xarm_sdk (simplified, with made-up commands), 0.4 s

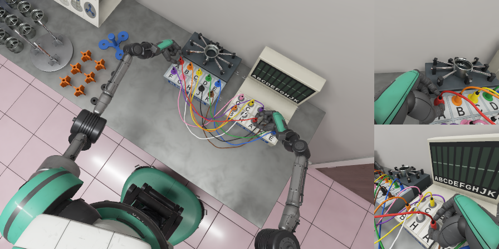R 629 -172 896, -18 63 -75, 96 29 1, 9, tips 16 30 124, 15 63 125, 6 44 75, -10 40 67, -22 39 59. L 687 247 895, 8 -65 -75, -99 -13 0, 8, tips 15 -30 124, 16 -64 126, 7 -43 73, -10 -39 65, -22 -39 57. Base. Camera 275 -58 1877, 18 12 -98, 54 -84 0
right.set_servo_cartesian([628.5, -171.9, 896.0, 179.2, -41.0, 107.6])
right.set_gripper_position(79)
right.move_thumb(15.6, 29.7, 124.4)
right.move_index(15.3, 63.4, 125.2)
right.move_middle(5.6, 43.9, 75.5)
right.move_ring(-9.8, 40.1, 67.4)
right.move_little(-21.6, 39.4, 59.5)
left.set_servo_cartesian([686.5, 247.4, 894.6, 179.9, -41.2, -82.7])
left.set_gripper_position(74)
left.move_thumb(15.3, -30.2, 124.1)
left.move_index(15.5, -64.2, 125.8)
left.move_middle(6.6, -43.0, 73.1)
left.move_ring(-9.5, -39.5, 64.7)
left.move_little(-21.6, -39.2, 57.4)
base.move(0.0, 0.0, 0.0)

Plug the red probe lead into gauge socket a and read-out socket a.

right.set_servo_cartesian([627.3, -181.4, 922.3, 179.3, -41.2, 107.5])
right.set_gripper_position(178)
right.move_thumb(14.5, 21.3, 124.4)
right.move_index(14.3, 70.3, 125.2)
right.move_middle(5.7, 44.0, 74.1)
right.move_ring(-9.8, 40.1, 66.4)
right.move_little(-21.3, 39.2, 59.1)
left.set_servo_cartesian([682.0, 256.4, 920.1, 179.9, -41.2, -82.7])
left.set_gripper_position(161)
left.move_thumb(15.3, -23.2, 124.1)
left.move_index(15.5, -70.2, 124.8)
left.move_middle(6.6, -43.0, 73.8)
left.move_ring(-9.5, -40.5, 65.7)
left.move_little(-21.6, -39.2, 58.8)
base.move(-0.2, 0.1, 0.0)
